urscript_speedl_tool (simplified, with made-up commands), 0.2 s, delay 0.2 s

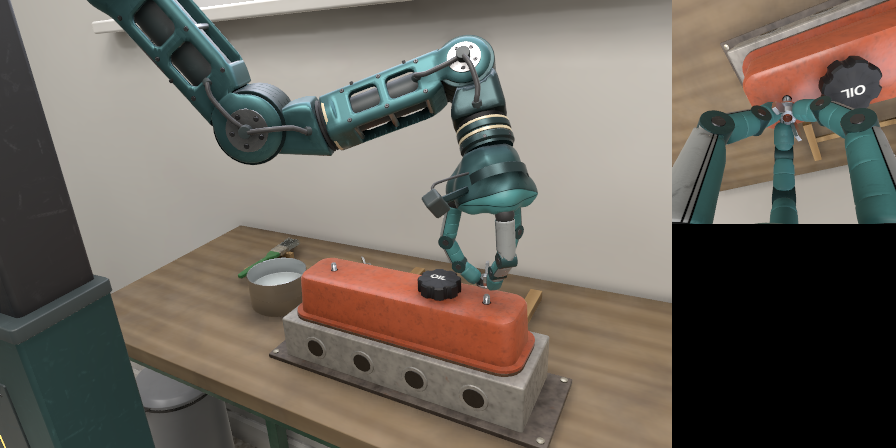R 156 314 577, 1 100 2, -14 -2 99, 11, tips 0 -12 152, 15 9 151, -11 6 152. Base. Camera 498, -4 37 93, 100 10 0

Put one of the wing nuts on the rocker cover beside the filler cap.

speedl(in_tool([0.001, -0.002, 0.037, 0.00, 0.00, 0.07]), a=5)
rq_move(255)
set_thumb([0.000, 0.000, 0.000])
set_index([0.000, 0.000, 0.000])
set_middle([0.000, 0.000, 0.000])
set_base([0.000, 0.000, 0.00])
